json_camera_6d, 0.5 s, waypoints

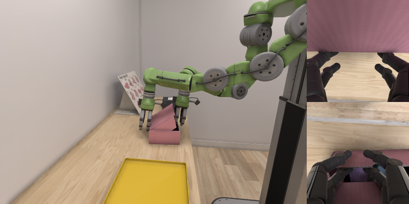R 135 106 977, -15 95 26, -5 26 -96, 22, tips 18 -19 146, 18 19 147, -18 18 146, -18 -19 146. L -43 118 948, -13 96 26, -5 26 -97, 76, tips 18 46 146, 18 -46 147, -18 -46 147, -18 46 146. Base. Camera 418, 1 -96 -26
{"right": {"position": [0.135, 0.106, 0.977], "rotation": [0.987, 0.160, -0.009, -0.051, 0.258, -0.965], "gripper": 0.022, "thumb": [0.018, -0.019, 0.146], "index": [0.018, 0.019, 0.147], "middle": [-0.018, 0.018, 0.146], "ring": [-0.018, -0.019, 0.146]}, "left": {"position": [-0.043, 0.118, 0.948], "rotation": [0.990, 0.140, -0.011, -0.047, 0.256, -0.965], "gripper": 0.076, "thumb": [0.018, 0.046, 0.146], "index": [0.018, -0.046, 0.147], "middle": [-0.018, -0.046, 0.147], "ring": [-0.018, 0.046, 0.146]}, "base": [0.000, 0.000, 0.000]}

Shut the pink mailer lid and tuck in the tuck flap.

{"right": {"position": [0.135, 0.106, 0.978], "rotation": [0.987, 0.159, -0.012, -0.054, 0.259, -0.964], "gripper": 0.025, "thumb": [0.018, -0.021, 0.146], "index": [0.018, 0.021, 0.147], "middle": [-0.018, 0.022, 0.146], "ring": [-0.018, -0.021, 0.146]}, "left": {"position": [-0.042, 0.078, 0.928], "rotation": [0.990, 0.142, -0.010, -0.047, 0.262, -0.964], "gripper": 0.077, "thumb": [0.019, 0.046, 0.146], "index": [0.018, -0.046, 0.147], "middle": [-0.018, -0.046, 0.146], "ring": [-0.018, 0.046, 0.146]}, "base": [0.000, 0.000, 0.000]}
